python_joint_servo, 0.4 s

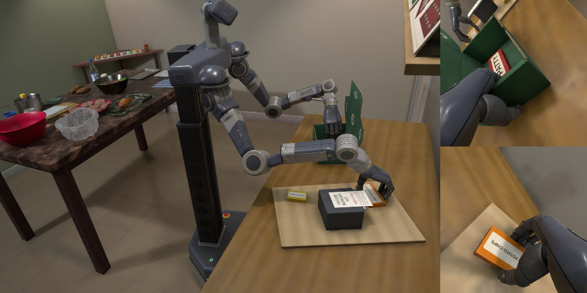R joints 39 53 -39 59 46 -68 -24, 645 -337 29, 0 0 -100, 95 30 -1, 53, tips 16 8 125, 21 76 125, 4 76 125, -13 75 122, -27 73 109. L joints 17 39 -23 73 54 -97 -74, 523 113 17, 5 -4 -100, -3 100 -4, 6, tips 16 -41 124, 21 -62 125, 4 -61 125, -13 -62 121, -28 -63 109. Torso joints 600. Base. Camera 417 -1291 752, -27 83 -48, 96 24 -11
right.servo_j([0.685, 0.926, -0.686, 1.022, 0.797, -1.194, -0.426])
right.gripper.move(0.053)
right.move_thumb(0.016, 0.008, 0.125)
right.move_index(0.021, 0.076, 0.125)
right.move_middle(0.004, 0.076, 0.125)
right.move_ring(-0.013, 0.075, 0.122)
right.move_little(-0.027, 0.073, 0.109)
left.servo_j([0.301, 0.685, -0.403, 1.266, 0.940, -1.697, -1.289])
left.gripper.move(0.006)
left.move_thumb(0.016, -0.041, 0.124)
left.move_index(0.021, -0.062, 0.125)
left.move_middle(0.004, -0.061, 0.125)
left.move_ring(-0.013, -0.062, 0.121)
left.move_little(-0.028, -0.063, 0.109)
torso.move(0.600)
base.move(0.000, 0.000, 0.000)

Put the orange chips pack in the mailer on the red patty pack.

right.servo_j([0.687, 0.966, -0.673, 1.080, 0.796, -1.274, -0.378])
right.gripper.move(0.037)
right.move_thumb(0.015, 0.023, 0.124)
right.move_index(0.021, 0.068, 0.124)
right.move_middle(0.004, 0.070, 0.124)
right.move_ring(-0.013, 0.073, 0.121)
right.move_little(-0.027, 0.071, 0.109)
left.servo_j([0.300, 0.679, -0.407, 1.259, 0.932, -1.691, -1.295])
left.gripper.move(0.000)
left.move_thumb(0.017, -0.045, 0.123)
left.move_index(0.021, -0.060, 0.125)
left.move_middle(0.004, -0.060, 0.125)
left.move_ring(-0.012, -0.061, 0.121)
